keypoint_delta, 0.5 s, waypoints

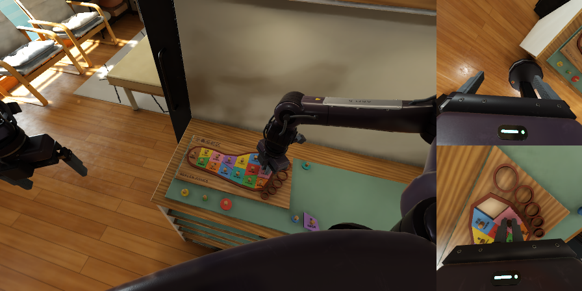R 174 627 342, 0 100 0, 41 0 -91, 11. L -385 421 208, 0 100 0, 96 0 29, 110. Base. Camera 677, 0 81 58, 100 0 0

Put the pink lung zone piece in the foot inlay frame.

R499508498495500515507500487 L500500500 B500500500
